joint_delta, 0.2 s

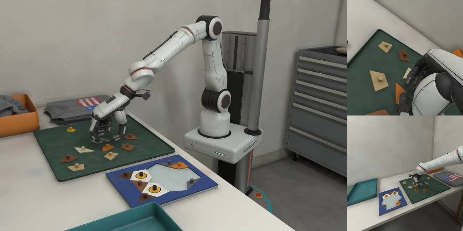R joints 9 7 110 -37 33 35, 659 -125 32, 5 -2 -100, 86 -51 5, 6, tips 24 47 154, 25 87 157, 9 62 105, -14 57 93, -30 55 85. Torso joints 300. Base. Camera 1448 772 575, -75 -56 -35, -60 80 1

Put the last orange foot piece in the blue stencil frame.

R506505505482492520499t500500500i500499500m500500500r500500499l500500500 B500500500
